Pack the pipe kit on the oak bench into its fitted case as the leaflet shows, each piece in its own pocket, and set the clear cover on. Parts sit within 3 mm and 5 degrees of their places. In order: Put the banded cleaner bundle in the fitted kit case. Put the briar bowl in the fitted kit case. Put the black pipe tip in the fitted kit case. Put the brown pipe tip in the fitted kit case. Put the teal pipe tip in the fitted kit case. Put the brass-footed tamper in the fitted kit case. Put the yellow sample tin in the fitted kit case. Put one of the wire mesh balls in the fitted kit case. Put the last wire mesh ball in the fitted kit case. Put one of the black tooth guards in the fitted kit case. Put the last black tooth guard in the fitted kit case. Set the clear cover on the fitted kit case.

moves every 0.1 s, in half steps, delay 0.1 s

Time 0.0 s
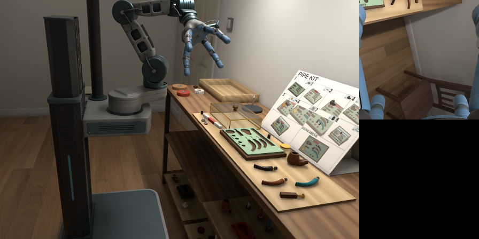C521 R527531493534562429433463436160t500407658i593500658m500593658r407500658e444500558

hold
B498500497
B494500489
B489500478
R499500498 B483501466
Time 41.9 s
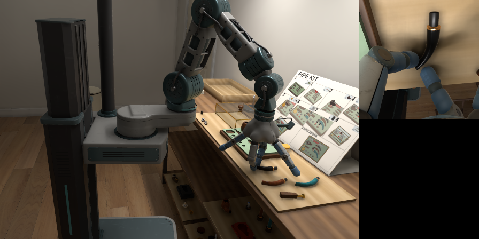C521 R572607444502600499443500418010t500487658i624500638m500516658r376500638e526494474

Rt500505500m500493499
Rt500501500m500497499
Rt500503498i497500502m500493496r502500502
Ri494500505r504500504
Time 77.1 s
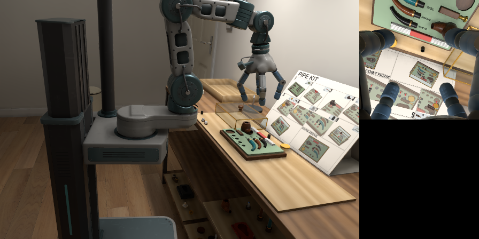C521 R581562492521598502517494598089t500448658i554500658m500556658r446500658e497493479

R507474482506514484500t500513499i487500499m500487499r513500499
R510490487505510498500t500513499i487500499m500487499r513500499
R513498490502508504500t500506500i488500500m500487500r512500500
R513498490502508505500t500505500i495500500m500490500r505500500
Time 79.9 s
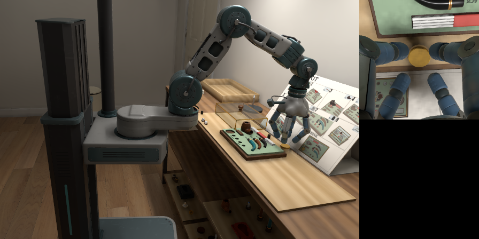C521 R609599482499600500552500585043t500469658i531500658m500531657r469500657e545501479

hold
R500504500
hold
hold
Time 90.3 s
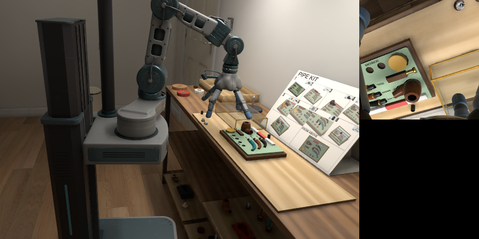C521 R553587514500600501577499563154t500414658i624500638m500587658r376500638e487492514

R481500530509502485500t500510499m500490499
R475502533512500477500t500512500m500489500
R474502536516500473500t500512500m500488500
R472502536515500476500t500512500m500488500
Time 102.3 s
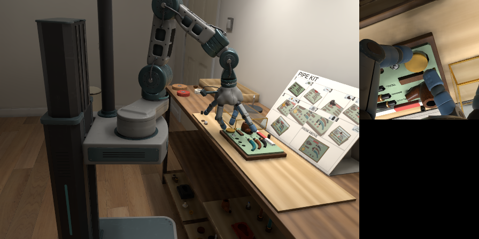C521 R555597506516598506571484568026t500476658i621500640m500522658r378500640e491492511

R448500589496478502500
R451500587483478536500e513506514
R462506576481482541500
R466516561486488528500
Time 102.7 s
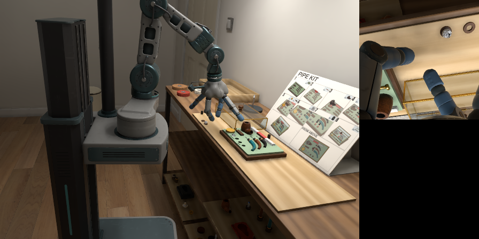C521 R544597525509600504560491579024t500478658i624500638m500522658r376500639e478491516

R480522538493494514500
R491524519498496505500
R496516506
hold
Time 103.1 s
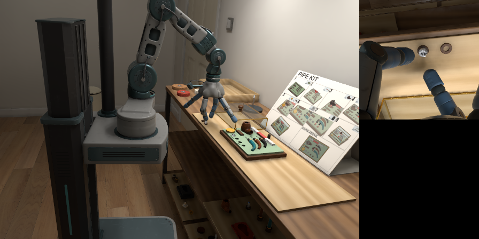C521 R540602532500600500557501582024t500478658i624500638m500522658r376500639e484493519

hold
hold
R496512502
R489524505
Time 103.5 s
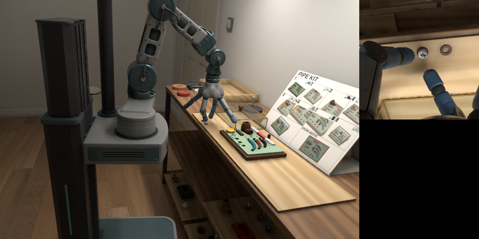C521 R540602532500600500557500582024t500478658i624500638m500522658r376500639e484493519

R490526507
R495522502
R500512500
R500504500
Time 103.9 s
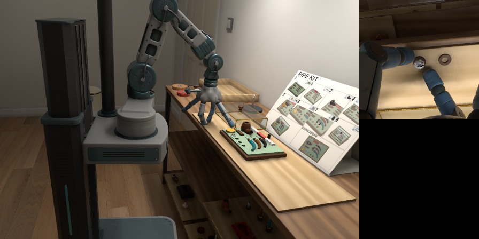C521 R538607533500600500557500582024t500478658i624500638m500522658r376500639e486494520

hold
Rt500505500m500495500
hold
Rt500506500m500495500
Rt500506500m500494500
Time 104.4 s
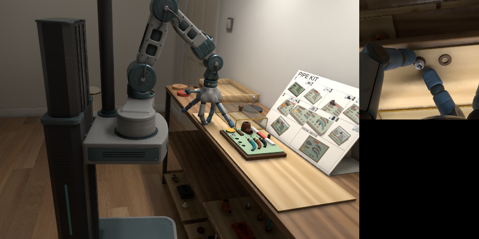C521 R538607533500600500557500582018t500482658i624500638m500519658r376500639e486494520

Rt500506500
Rt500500499m500494500
Rt500503498m500497498
Ri497500503m500497498r501500501
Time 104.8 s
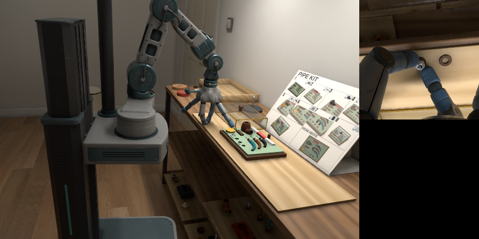C521 R538607532500600500557500582010t500486658i624500638m500515658r376500639e486494520

Ri496500504r502500502
Rr503500503
Ri499500501
hold
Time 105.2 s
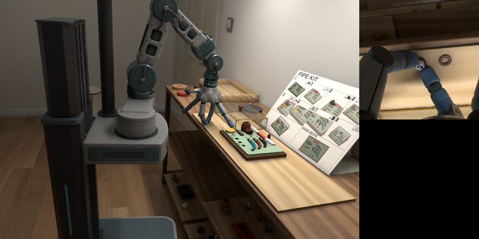C521 R538607533500600500557500582010t500486658i620500642m500515658r379500641e486494520

hold
R500498500
R500496500
R500490500
R502484499
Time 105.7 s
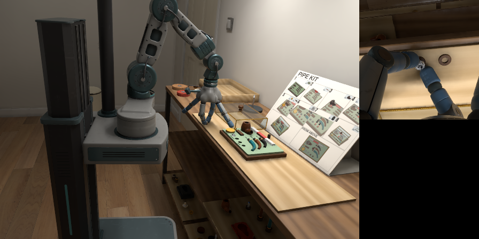C521 R538607533500600500557500582009t500486657i620500642m500515658r379500641e486494520

R505472496
R509460485
R526456451
R548462415
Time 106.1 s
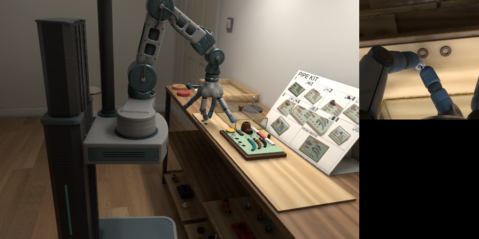C521 R540600530500600500556500583009t500486657i620500642m500515658r379500641e483493519

R561478396
R565492390
R563500386
R561502387
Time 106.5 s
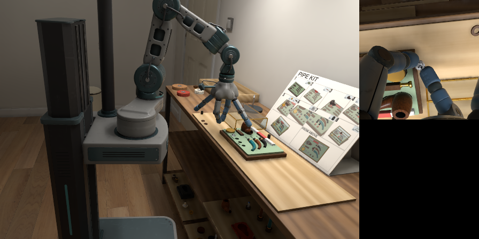C521 R552596508500600500557500582009t500486657i620500642m500515658r379500641e490492514

R555502399
R548506415
R529518448e540514478
R512528477e524516489
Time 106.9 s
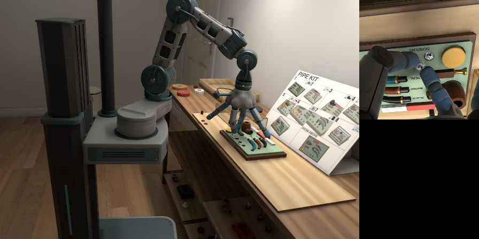C521 R563597488499600500557500582009t500486657i620500642m500515658r379500641e504494507

R503520497m500496498
hold
hold
hold
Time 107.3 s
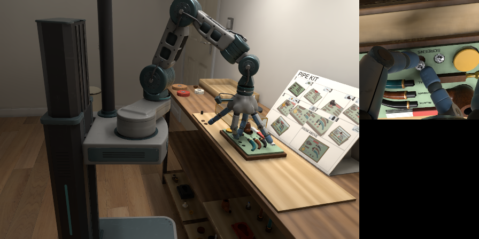C521 R564600487500600500557500582009t500486657i620500642m500515658r379500641e507496505

R500502500
R500506500
R500508500
R500506500
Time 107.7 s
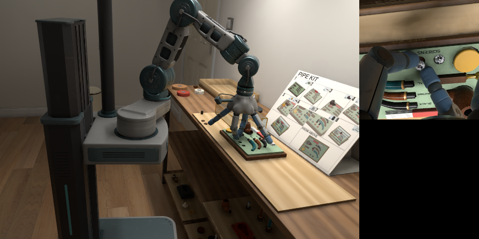C521 R564601487500600500557500582009t500486657i620500642m500515658r379500641e507496505

R500504500
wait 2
Rt500501500m500498499
Rt500499500m500499500
Rt500498500m500502500
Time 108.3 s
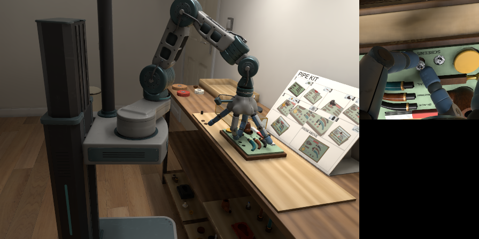C521 R564602487500600500557500582010t500486658i620500642m500515658r379500641e508496505

Rt500496500m500504500
hold
hold
Rt500498501m500503501
Rt500497501m500503501
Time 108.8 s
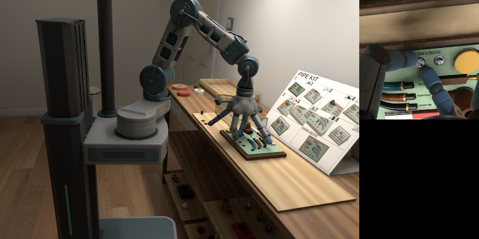C521 R564602487500600500557500582015t500484657i620500642m500517657r379500641e508496505

hold
Rm500503501
hold
Rm500503501
hold
R498492505
R494472516
R485468544503504497500t500498500i502500499m500502500r498500499
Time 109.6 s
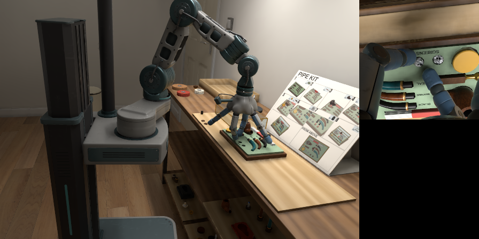C521 R564600487500600500557500582020t500481658i620500642m500520658r379500641e507496505

R470482581506506489500i503500498m500500499r497500498
R460496606514508476500i503500497
R452500613523510463500r498500498
R453500615524512461500
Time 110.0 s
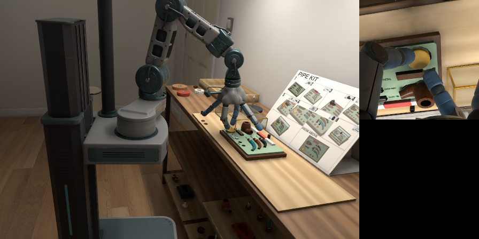C521 R558597505512599506560488579022t500479658i623500639m500521657r377500640e494493511

R454500617521512469500i501500499r499500499
R456500618511512491500r499500499
R461498618497512517500
R463498619485510535500e527514532
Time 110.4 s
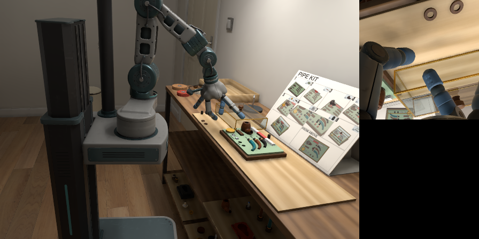C521 R548597531528595515564470571022t500479658i624500638m500520657r376500638e474491515

R463500619481510541500e551522550
R461502609483510536500
R470506594488508523500
R478512569496504511500
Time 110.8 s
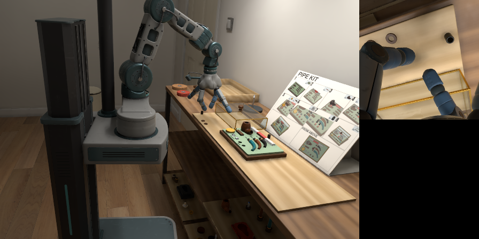C521 R540597554503600501574498568022t500479658i624500638m500520657r376500638e482495524

R485522540
R495522518
R498512505
R500502500500500500500
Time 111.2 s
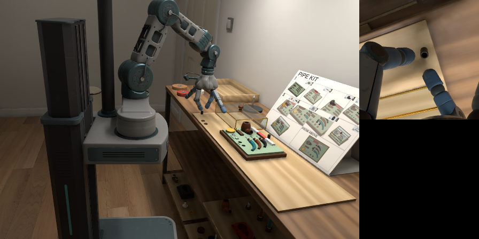C521 R537601562500600500574500567022t500479658i624500638m500520657r376500638e485497530

hold
hold
R496512506
R491524510
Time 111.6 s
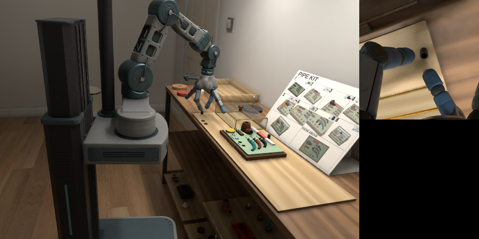C521 R537601562500600500575500567022t500479658i624500638m500520657r376500638e486497530

R493526510
R497522503
R498512501
hold
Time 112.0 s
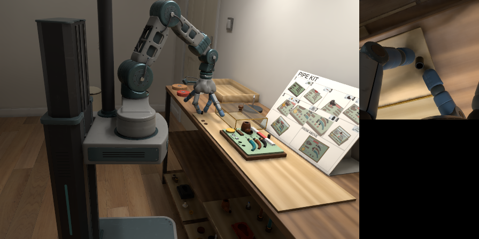C521 R536606564500600500575501567022t500479658i624500638m500520657r376500638e487499532

R500500500
Rt500506500m500496501
hold
Rt500506499m500495500
Rt500506500m500494500
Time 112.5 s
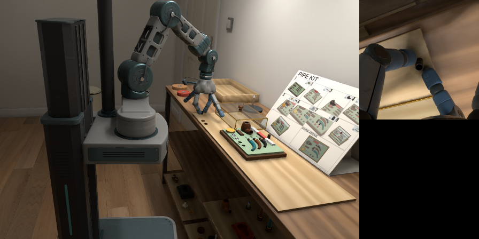C521 R536607564500600500574500567015t500484658i624500638m500518658r376500638e487499532

Rt500506500m500494500
Rt500501499m500498499
Ri499500501m500498498r501500501
Rr502500502
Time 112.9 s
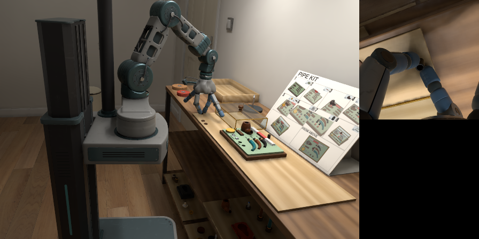C521 R536606564500600500574500567009t500487658i624500638m500515659r376500638e487499532

Rt500501499i498500502
hold
hold
R500496500
R500488500
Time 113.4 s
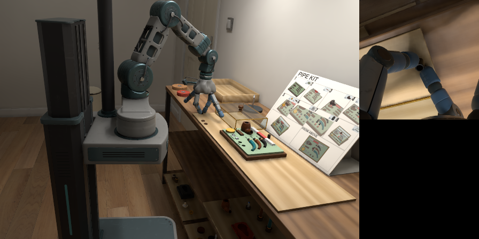C521 R536607564500600500574500567009t500486657i622500640m500515658r378500640e487499532

R501470497
R506454489
R516442458
R527440424
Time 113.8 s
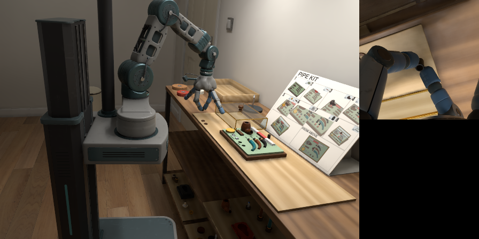C521 R536601563500600500574500567009t500486657i622500640m500515658r378500640e485497530

R536460399
R539486386
R542498383
R541500381
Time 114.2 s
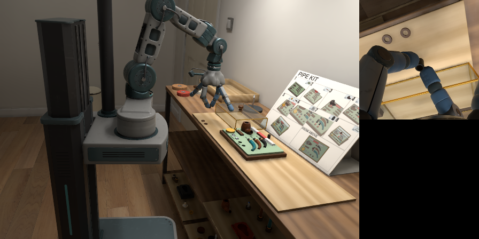C521 R543592544500600500574500567009t500486657i622500640m500515657r378500640e483494522

R541500381
R542500383e530506478
R542500383
R540500384
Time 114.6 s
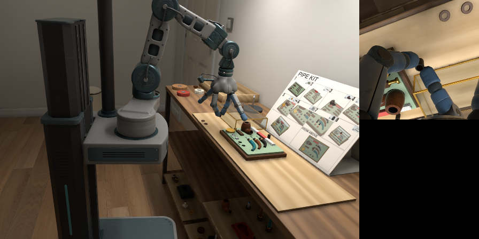C521 R552592518500600500574500567009t500486657i622500640m500515658r378500640e489493516

R542500383
R541500385
R535500397
R532502414
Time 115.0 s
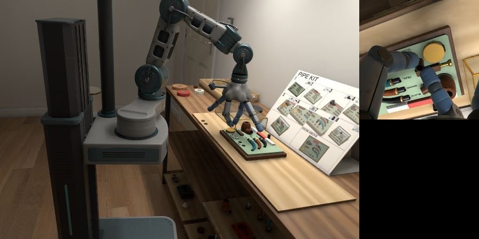C521 R561592493500600500574500567009t500486657i622500640m500515657r378500640e499494509

R522510442
R511516466
R505512487
hold
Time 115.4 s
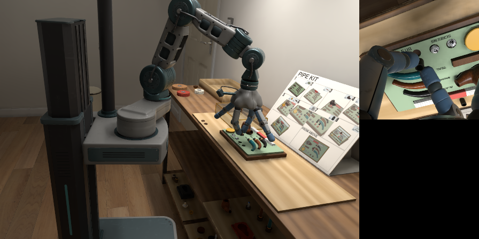C521 R566594480500600500574500567009t500486657i622500640m500515658r378500640e506496504

R500500500
hold
R500502500
R500506500
R500512500
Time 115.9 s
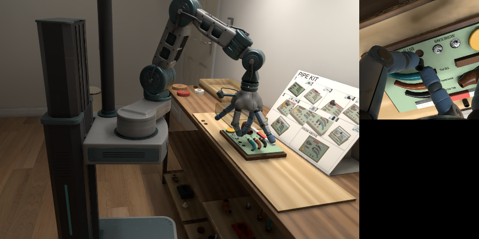C521 R566595479500600500574500567009t500486657i622500640m500515657r378500640e507496504

R499518498
R497520499
R498518501
R500514500
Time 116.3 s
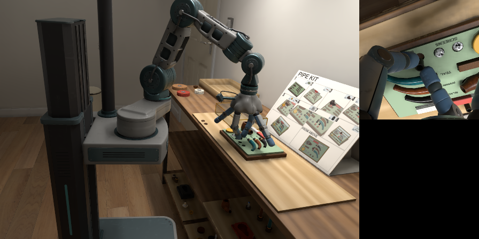C521 R566598479500600500574501567009t500486657i622500640m500515658r378500640e508496503

R500512500
R502508499
R500506500
R500504500
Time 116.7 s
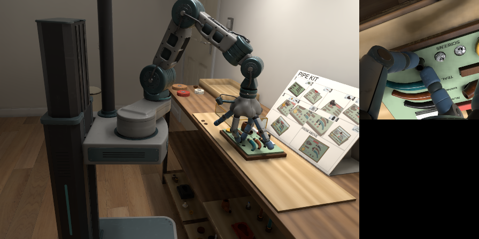C521 R566601479500600500574501567009t500486657i622500640m500515657r378500640e509497503

R500504500
hold
hold
hold
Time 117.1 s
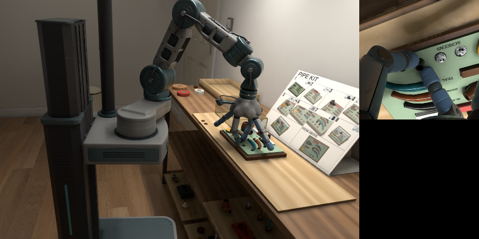C521 R566602479500600499574500567009t500486657i622500640m500515657r378500640e510497502

Rt500501500m500499500
Rt500499500m500499500
Rt500498500m500502500
Rt500498500m500503500
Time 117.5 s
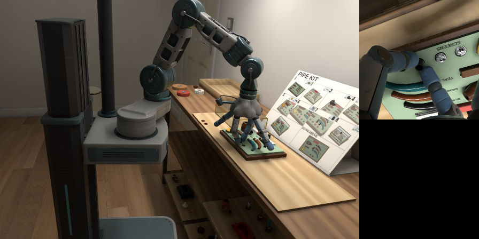C521 R566602479500600500574500567010t500486657i622500640m500515658r378500640e510497502

hold
Rt500499500
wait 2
R503480501
R507462506501498502500m500501500
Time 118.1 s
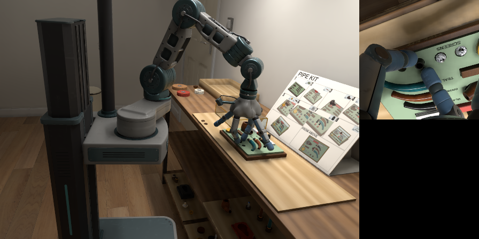C521 R566602479500600499574500567014t500484657i622500640m500517657r378500640e510497502

R526462519500490500500t500499500i501500499r499500499
R544476531500484500500
R547490532500484500500i502500498r498500498
R536498526500488500500
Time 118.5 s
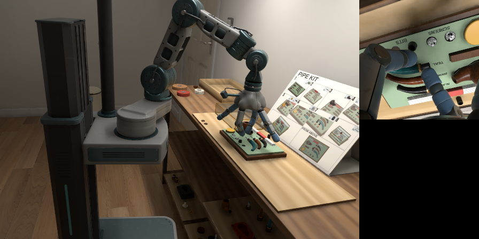C521 R571595483500600499570501571016t500483657i622500640m500518657r377500639e510497504

R520500515e509510505
hold
hold
hold
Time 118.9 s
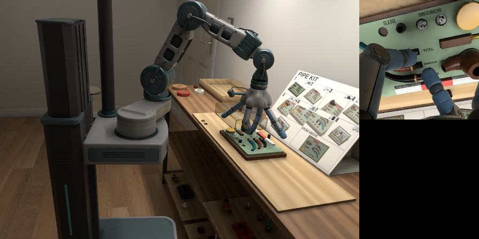C521 R576595487499600499566501575016t500483657i624500638m500518657r376500638e513499505

Rt500499500
Rt500489504i496500503m500511504r504500503
Rt500464508i487500511m500535508r514500511
Rt500450505i477500515m500557504r523500515
